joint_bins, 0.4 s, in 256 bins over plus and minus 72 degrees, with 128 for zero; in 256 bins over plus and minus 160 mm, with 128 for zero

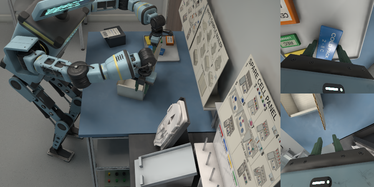R joints 130 19 -82 50 93 -108 -57, 642 -195 181, -10 0 -100, 100 0 -10, 34. L joints 111 51 -81 87 83 -90 35, 571 340 16, 1 0 -100, 0 -100 0, 66. Torso joints 352. Base. Camera 958 -1286 1318, -20 67 -72, 95 31 3

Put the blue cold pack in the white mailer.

128 128 128 128 128 128 128 79 132 128 127 129 130 126 128 115 127 128 128 128
